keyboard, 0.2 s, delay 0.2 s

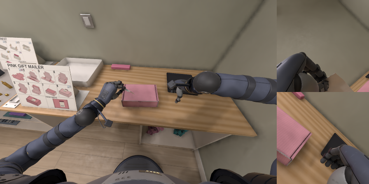R 204 400 325, 0 100 0, 0 0 100, 57, tips 15 11 124, 21 83 125, 4 83 126, -13 84 121, -27 85 110. L -83 370 350, 47 53 71, -29 85 -44, 0, tips 14 -42 123, 19 -52 125, 4 -53 125, -12 -46 120, -28 -50 109. Base. Head 0 49. Camera 1373, 0 75 66, 100 0 0

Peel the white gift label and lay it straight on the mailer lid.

R> w4 i1 q2 j1 x14 thumb 0 2 0 index 0 -3 0 middle 0 -4 -1 ring 0 -3 0 L> d38 f5 w20 q10
